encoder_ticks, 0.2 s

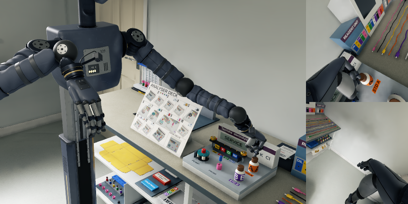R joints 68 61 -46 126 64 -96 53, 487 -257 458, 0 0 -100, 100 0 0, 96, tips 15 -12 123, 21 106 124, 4 106 125, -13 107 122, -28 104 102. L joints 42 31 -29 54 8 -71 69, 646 475 136, 0 0 -100, -49 -87 0, 0, tips 21 -44 81, 17 -48 125, 6 -43 75, -10 -40 66, -22 -39 60. Torso joints 917. Base. Camera 1260 -699 894, -69 62 -39, 66 75 3
2819,2744,1529,3480,2772,961,2650,96,15,-12,123,21,106,124,4,106,125,-13,107,122,-28,104,102,2522,2405,1714,2662,2135,1240,2835,0,21,-44,81,17,-48,125,6,-43,75,-10,-40,66,-22,-39,60,917,0,0,2048

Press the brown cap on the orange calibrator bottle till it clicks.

2819,2743,1528,3480,2771,960,2650,96,15,-12,123,21,106,124,4,106,125,-13,107,122,-28,104,102,2520,2399,1713,2645,2130,1256,2840,0,21,-44,80,17,-48,125,7,-43,75,-10,-40,66,-22,-39,60,917,0,0,2048
